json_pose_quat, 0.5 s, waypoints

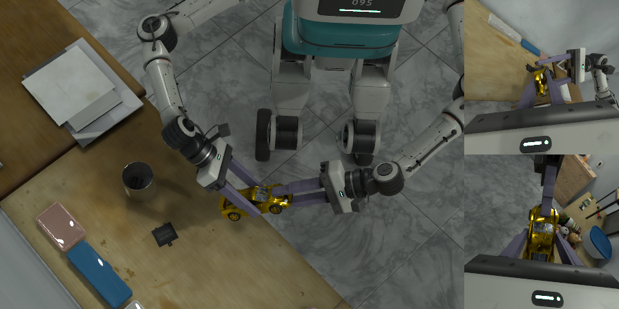R 593 -233 213, 35 72 -61, 91 -12 39, 72. L 592 -178 234, 6 -92 -40, -39 -39 83, 28. Camera 1215 -263 1732, -44 -2 -90, -5 100 0
{"right": {"position": [0.593, -0.233, 0.213], "rotation": [0.134, -0.616, -0.651, -0.423], "gripper": 0.072}, "left": {"position": [0.592, -0.178, 0.234], "rotation": [0.533, 0.821, -0.153, 0.135], "gripper": 0.028}}

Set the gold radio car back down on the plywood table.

{"right": {"gripper": 0.062}, "left": {"position": [0.593, -0.178, 0.235], "rotation": [0.535, 0.820, -0.151, 0.139], "gripper": 0.060}}
